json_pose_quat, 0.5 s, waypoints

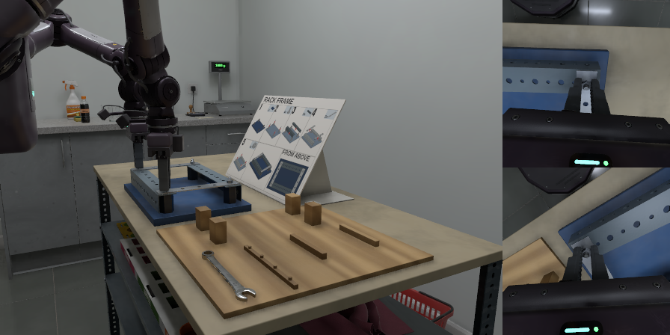R 385 -2 82, 0 0 -100, 42 91 0, 13. L 385 278 83, 0 0 -100, 6 100 0, 13. Base. Camera 149 -899 309, 44 87 -20, 89 -45 -1
{"right": {"position": [0.385, -0.002, 0.082], "rotation": [0.002, -0.216, -0.976, 0.002], "gripper": 0.013}, "left": {"position": [0.385, 0.278, 0.083], "rotation": [0.001, -0.031, -1.000, 0.001], "gripper": 0.013}, "base": [0.000, 0.000, 0.000]}

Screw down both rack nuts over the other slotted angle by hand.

{"right": {"position": [0.385, -0.001, 0.082], "rotation": [0.000, -0.643, -0.766, 0.001], "gripper": 0.012}, "left": {"position": [0.385, 0.277, 0.082], "rotation": [0.002, -0.488, -0.873, -0.001], "gripper": 0.012}}
